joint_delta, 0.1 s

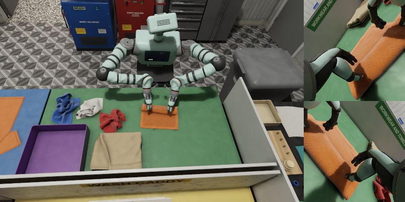R joints 94 50 -83 127 73 -101 129, 484 -57 850, 7 0 -100, 99 10 7, 34, tips 13 16 105, 18 63 106, 4 63 106. L joints 116 57 -111 128 61 -69 123, 494 93 849, 6 0 -100, -97 22 -6, 36, tips 12 -15 104, 18 -64 105, 3 -64 105. Torso joints 160. Base. Camera 1213 -97 1953, -58 5 -81, 1 100 5

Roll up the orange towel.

R500489483534487451558501t500499500i500500500m500500500 L491502499536469456551503t500502500i500499500m500499500 T501 B500500500
